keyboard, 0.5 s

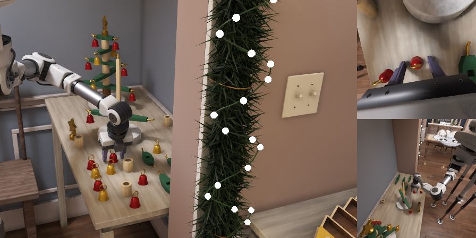R -207 781 1379, -16 93 33, 89 0 45, 56. Base. Camera 800, 2 41 91, 100 -4 0

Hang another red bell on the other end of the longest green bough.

> x47
